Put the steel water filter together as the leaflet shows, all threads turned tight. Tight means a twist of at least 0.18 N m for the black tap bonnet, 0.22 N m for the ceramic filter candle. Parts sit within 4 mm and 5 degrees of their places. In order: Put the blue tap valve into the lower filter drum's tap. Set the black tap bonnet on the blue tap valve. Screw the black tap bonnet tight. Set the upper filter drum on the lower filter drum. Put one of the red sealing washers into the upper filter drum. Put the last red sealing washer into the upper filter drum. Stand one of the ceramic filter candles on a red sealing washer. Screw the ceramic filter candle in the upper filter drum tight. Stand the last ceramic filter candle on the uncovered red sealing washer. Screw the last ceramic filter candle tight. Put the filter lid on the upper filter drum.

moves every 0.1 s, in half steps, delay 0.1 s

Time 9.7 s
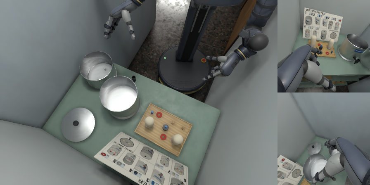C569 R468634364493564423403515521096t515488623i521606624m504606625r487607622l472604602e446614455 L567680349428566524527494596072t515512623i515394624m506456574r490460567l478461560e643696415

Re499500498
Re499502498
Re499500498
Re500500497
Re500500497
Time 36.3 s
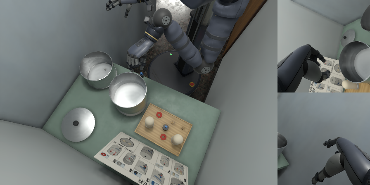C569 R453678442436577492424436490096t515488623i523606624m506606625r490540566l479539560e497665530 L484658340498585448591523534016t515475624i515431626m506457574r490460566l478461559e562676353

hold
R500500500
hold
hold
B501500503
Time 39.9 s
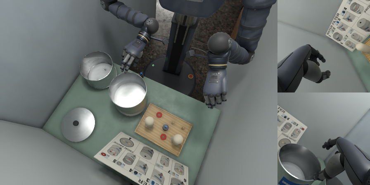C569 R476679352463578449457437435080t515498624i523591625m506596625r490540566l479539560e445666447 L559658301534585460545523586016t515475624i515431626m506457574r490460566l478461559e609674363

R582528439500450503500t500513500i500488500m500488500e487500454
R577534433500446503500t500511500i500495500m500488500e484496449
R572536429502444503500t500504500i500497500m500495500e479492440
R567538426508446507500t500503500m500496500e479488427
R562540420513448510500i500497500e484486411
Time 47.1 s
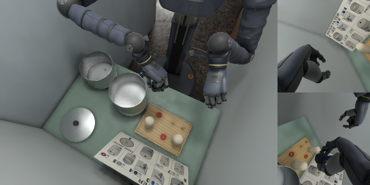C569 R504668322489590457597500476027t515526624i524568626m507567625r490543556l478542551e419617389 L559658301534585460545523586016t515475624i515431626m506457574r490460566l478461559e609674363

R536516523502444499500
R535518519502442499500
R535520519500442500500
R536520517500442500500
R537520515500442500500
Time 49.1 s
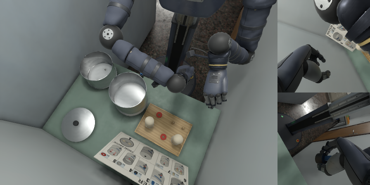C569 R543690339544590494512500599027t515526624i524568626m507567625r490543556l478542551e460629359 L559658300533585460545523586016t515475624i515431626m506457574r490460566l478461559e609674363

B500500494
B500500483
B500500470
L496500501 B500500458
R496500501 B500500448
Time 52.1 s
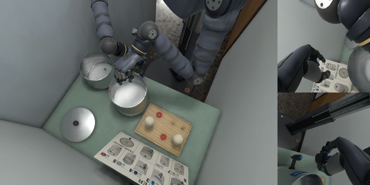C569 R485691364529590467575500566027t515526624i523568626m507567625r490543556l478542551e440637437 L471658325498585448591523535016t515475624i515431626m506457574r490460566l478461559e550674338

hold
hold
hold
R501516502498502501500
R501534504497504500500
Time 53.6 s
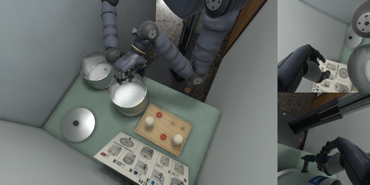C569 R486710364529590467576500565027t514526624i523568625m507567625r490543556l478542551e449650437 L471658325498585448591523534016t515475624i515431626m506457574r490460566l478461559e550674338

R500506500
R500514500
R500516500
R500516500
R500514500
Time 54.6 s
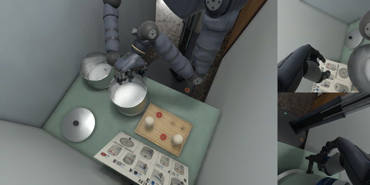C569 R485717364529590467576500565027t514526624i523568625m507567625r490543556l478542551e452652436 L471658325498585448591523534016t515475624i515431626m506457574r490460566l478461559e550674338

Rt502519495
R500502500
R501502502500502500500
R501500502500522500500
R502500503500544500500e486514554
R505500504498556501500
R505500504498556501500
R507500502500556500500
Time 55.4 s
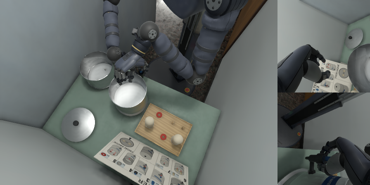C569 R486717364518590460591500542027t514525624i523568625m507567625r490543556l478542551e450654445 L471658325498585448591523534016t515475624i515431626m506457574r490460566l478461559e550674338

R507500502500556500500
R507500499500556500500
R507500499500556500500t504520495m499492497
R507500499498556501500
R507500499498556501500
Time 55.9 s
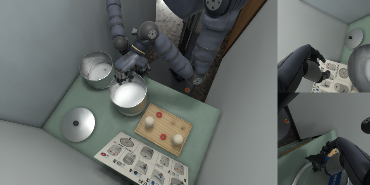C569 R486717364496590457600501491027t514525624i523567625m506566625r490543556l478542551e451659460 L471658325498585448591523534016t515475624i515431626m506457574r490460566l478461559e550674338

R504500499499556498500
R504500499499556498500
R504502499498556501500
R504502499498556501500
R504502499500556500500
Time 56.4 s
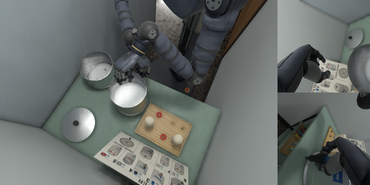C569 R486717364475590464582500443027t515525625i523568625m506566625r490543556l478542551e460667470 L471658325498585448591523534016t515475624i515431626m506457574r490460566l478461559e550674338

R504502499501556502500
R506502498501556502500
R505502496501558502500
R505502496501558502500
R504502495501554502500
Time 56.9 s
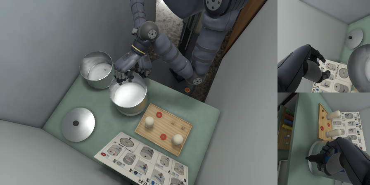C569 R486717364461590481543500410027t514525625i523567625m506566625r490543556l478542551e483678472 L471658325498585448591523535016t515475624i515431626m506457574r490460566l478461559e550674338

R503502498501534502500
hold
hold
R500502500
hold
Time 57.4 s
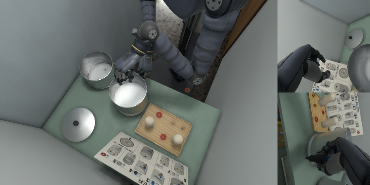C569 R487717364457590492518500402027t515525625i523568625m506566625r490543556l478542551e497680470 L471658325498585448591523534016t515475624i515431626m506457574r490460566l478461559e550674338

Lt500504501i500495501m500500505
Lt500515502i500485502m499495523
Lt500528500i503473500m499473543
Lt500530498i506472497m500448543
Lt500523497i504482497m501449526
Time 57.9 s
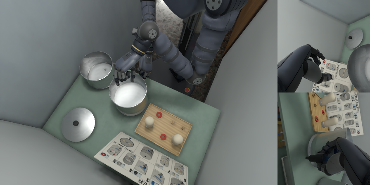C569 R487717364457590492519501402027t515525625i523568625m506566625r490543556l478542551e497680470 L471658325498585448591523534042t515489626i516414628m505451600r490460566l478461559e550674338

Li505490498m501464507
Lm501483500
hold
Rt502515496i499492498m500494498 L497502500t500497501i501507501m500504499
R500500500500498500500t501505499i500497499m500498499 L488514497499506498500t500488501i501512501m500511500
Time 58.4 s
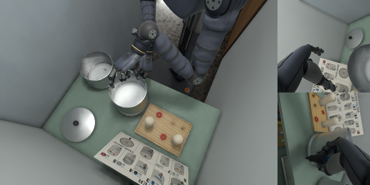C569 R487717364457590492519501402027t515525625i523568625m506566625r490543556l478542551e497680470 L471658325498585448591523534096t515512623i523394624m506394625r490460566l478461559e550674338

R497498500500496500500t500499500i500501500m500501500 L475526494498514494500t500484501i500514500m500512500
R497500500500494500500t500498500i500502500m500502500 L470534490495528491500i500512500m500512500
R497500500500490500500t500497500i500503500m500503500 L471534489493542488500t500489500i500512500m500512500
R497498502500472500500t500496500i500504500m500504500 L474532490492550486500t500487500i500513500m500512500
R495498506500450500500t500495500i500505500m500506500r500498504l500499504 L477530490490552487500t500487500i500512500m500512500
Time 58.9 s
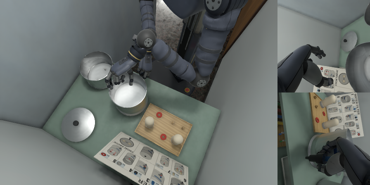C569 R487717364457590490523501403032t515523625i523570625m506569625r490543556l478542551e494680470 L465664323494584446597517515067t515495624i524414625m506412625r490460566l478461559e555673333

R493500508499436498500t500497500i500503500r500499504l500499503 L478530492489552489500t500489500i500511500m500512500
R492500506499430498500t500499500r500498507l501498505 L480530490490554490500t500491500i500505500m500507500
R492500503502430499500l500500503 L483530488491554492500t500498500i500504500m500505500
R494498502502430499500r500500503l500500503 L486528485494554495500t500497500m500503500
R497496500500428497500r500500502l500500502e408438465 L489528483496554495500i500502500
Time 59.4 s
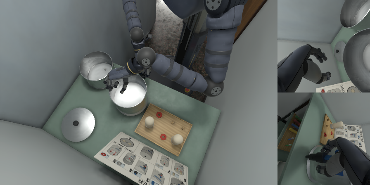C569 R486717364468590469572501430041t515519625i523575625m506575625r490540563l478540556e466671472 L459672321476580445594506466036t515479625i524428625m506427625r490460566l478461559e564663318

R497498500500428497500r500500502 L494528482498556494500t501491498i500505499m500505499r500499498l501500498
R499498498502428499500l500500501 L498530481501556494500t500499500i501500500m500501500r500499500l501500500
R498498501502428499500r500500501l501500501 L502528476502554496500i500499500m500499500r500500501
R498500501500426497500 L506526472504554495500
R496500501499428498500 L511524471505554491500
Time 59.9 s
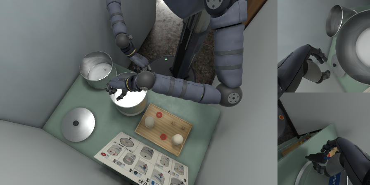C569 R486716364494590457599501489041t515519625i523575625m506575625r490541565l478540558e448657460 L457680316456581461566500425030t515475624i524431625m506431625r490460566l479461559e570646303

R494500499500428500500l500499501 L515522473505552491500
R493500498500428500500 L520520477505554491500
R495502496500428500500 L524520476505554491500
R496504495500432500500 L527518476503554490500
R498502497501458502500 L530522480501552492500
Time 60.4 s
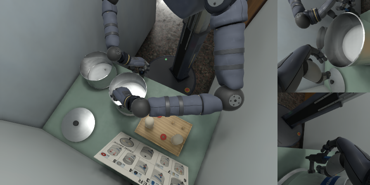C569 R486716364523590463585500553041t515519625i523575625m506575625r490541566l479539559e449651441 L461687310450586489522501403032t515477624i524430625m506429625r490460566l479461559e565641299

R500500500501486502500 L529526482498546494500
R500500503500498500500 L518530491498528497500
L504528499499510498500
L500520500499502498500
hold
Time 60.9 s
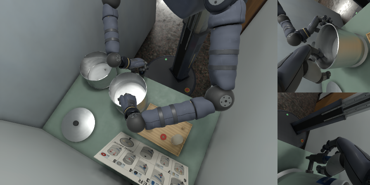C569 R486717364530590468573500569041t515519625i523575625m506575625r490541566l479539559e451649434 L467694307453588505490500400032t515477625i524430625m506429625r490460566l479461559e559642299

hold
hold
hold
hold
L500498503
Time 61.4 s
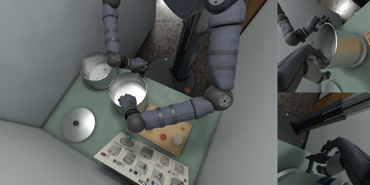C569 R486717364530590468573500568041t515519625i523575625m506575625r490541566l479539559e451650434 L467695307453588505490500400032t515477625i524430625m506429625r490460566l479461559e558642299

hold
hold
hold
R503500500t500506500i500495500m501495500 L500516500t500494500i500504500m500505500
R506500501 L500530500
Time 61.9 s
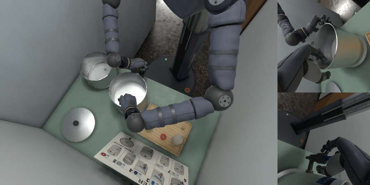C569 R486717364530590468573500568041t515519625i523575625m506575625r490541566l479539559e451650434 L467695307453588504490500400032t515476625i524430625m506430625r490460566l479461559e558642299

R503500500501502502500t500505500i500495500m500495500 L500536500i500504500m500505500
R500502500t500505500i500495500m500495500 L500532500t500495500i500504500m500505500
R500502500500502500500t500500499i500495500m500495500 L501524502t500496500i500504500m500505500
R501500502500504500500t500499500i501500500m500498500 L501514502t500496500i500504500m500505500
R500500500500504500500t501509498i500496499m500497499l500500499 L500506500t500495500i500504500m500505500
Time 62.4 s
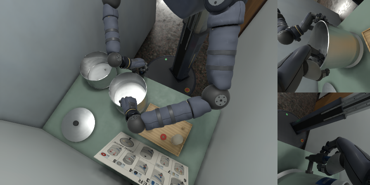C569 R486717364529590468574500567030t515523624i524569626m507567626r490541566l479539559e451650434 L467703307453588505490500401015t515468625i524437625m506438625r490460566l479461559e557645301

R500500500500506500500t502518496i499493498m500495497r500500497l501501498 Lt500495500i500504500m500505500
R501500502500520500500t502520495i499491498m499493497l501501497 Lt500495500i500505500m500505500
R502498503500538500500t502515496i499493498m499494498r500500497 Lt500495500i500505500m500505500
R504498505500550500500t502515496i499492498r500500497l500500498e485514559 Lt500495500i500505500m500501500
R505498504499554498500r500500497l500500498 Lt500495500i500505500
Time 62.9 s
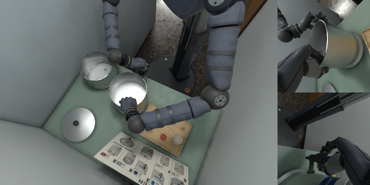C569 R486717364521590463586500550027t514526624i524568625m506567625r490541562l479540556e450652440 L467703307453588505490500400002t515461625i524444625m506445626r490460566l479461559e557646302

R505498504499556498500t503517496i499491498m500493498r500500497l500500498 Lt500498499i500503500m500502499
R507498502498558501500t503520495m500493497r500500497l500501498 Lt500491496i499504498m500506497r500500499l500500499
R506498501498558501500t503520494i498490497m500492497l500501498 Lt501484493i498508496m499510495r500500497l500500497
R506498501500556500500r500501498l500501498 Lt502480491i497510495m499512494
R504498499500556500500l500501498 Lt502481493m499511495r500500497l501500497
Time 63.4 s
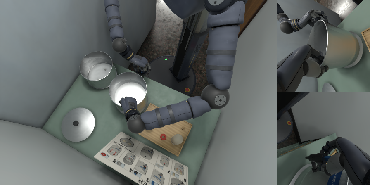C569 R487717364500590457600501500026t515526624i524569625m506566625r490541558l479541553e449656456 L467704307453588505490500400000t515458624i524445625m506445625r490460564l479461557e557646302

R504498499497556500500 Lr500500497
R504498499497556500500i499489497r499501499l500501499 Lr500500497l500500498
R502498499500556500500 Lr500500497l500500498
R502498499500556500500
R500500500498558501500t502517495m500493497r500501499 Lt502482492r500500497l500499498
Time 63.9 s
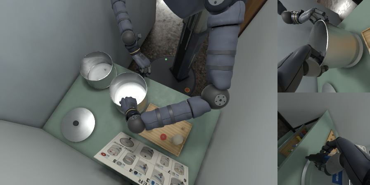C569 R487717364478590463587500451026t515526624i524569625m506567625r490542557l478542551e454662466 L467703307453588505490500400000t515458624i523445625m506445626r491460560l479460554e557646302

R503500500498558501500t501515496i498491498m500494498
R503500500500556500500t502517495i498490497m500493497
R503500498501556502500t502519495i498489498m500492497 Lr499499499l500499499
R505500496501558502500i499489497
R505500496500558503500
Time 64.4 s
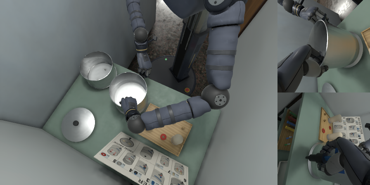C569 R487717364462590478550500413026t515526624i524569625m506567625r490543556l478542551e474674472 L467704307453588505490500400000t515458624i523445625m506445626r490460557l479459552e557646302

R504500495500552503500 Lr500499499l500499499
R503500498501534502500
R502500499
Rt503517496i498491498m500493498 Lr500498499
Rt502514496i498492498m500495498
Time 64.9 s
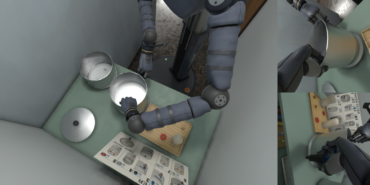C569 R487717364457590491521501402026t515526624i524568625m506566625r490543556l478542551e493680470 L467704307453588505490500400000t515458624i523446625m506445625r490459556l478458551e557646302

Rt502510498i499494499m500496499
R500500500500498500500t500504499i500498499m500498499
R501500502500494500500t500499500i501500500m500501500
R501500502500494500500t500498500i500502500m500502500
R500500503500490500500t500497500i500503500m500503500
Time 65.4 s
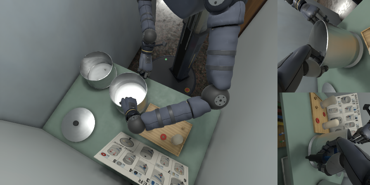C569 R487717364457590490524501403030t515524624i524570625m507568625r490543556l478542551e492679470 L467704307453588505490500400000t515458624i523446625m506445625r490457556l478458551e557645302

R498500507500472500500t500496500i500504500m500504500
R496500508500450500500t500495500i500504500m500505500r500500503l501498503
R493500508500436500500t500497500i500502500r500499504l500499503
R494498505499430498500r500498507l500498505
R492498503500430497500l500499503
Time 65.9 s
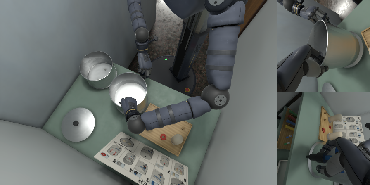C569 R487717364463590474559501419040t515519624i524575625m507574625r490542559l478541554e475675472 L467704307453588505490500400000t515458624i523446625m506446625r490457556l478458551e557645302

R494498502502432499500i499500500r500501503
R497498500502432499500r500500502l501500502
R498498501500430497500r500500502e432444454
R498498501500430497500r500499502
R500498500502430499500l500500502
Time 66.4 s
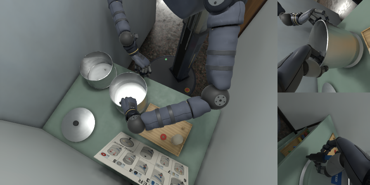C569 R486717364486590458596501470040t515519624i523575625m507574625r490541565l479540558e450659464 L467704307453588505490500400000t515458624i523446625m506446625r490457556l478458551e557646302

R498498501502428499500
R496498501500428497500
R494500499499428498500
R494500499500428500500
R496502498500428500500
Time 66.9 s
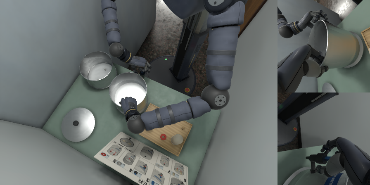C569 R486717364516590459593500536040t515519624i523575625m507574625r490540566l478540559e446652448 L467704307453588505490500400000t515458624i523446625m506446625r490457556l478458551e557646302

R496502498500434500500
R499502498501458502500
hold
R498502501500498500500
hold
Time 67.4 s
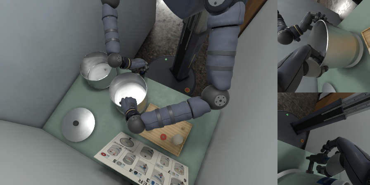C569 R486717364530590468573500568040t515519624i523575625m507574625r490540566l478540559e450648433 L467704307453588505490500400000t515458624i523446625m506446625r490457556l478458551e557646302

R501500502
R503498500t500504500i500496500m500496500
R504498499t500505500i500495500m500495500
R506498498t500505500i500495500m500495500
Rt500504500i500495500m500495500
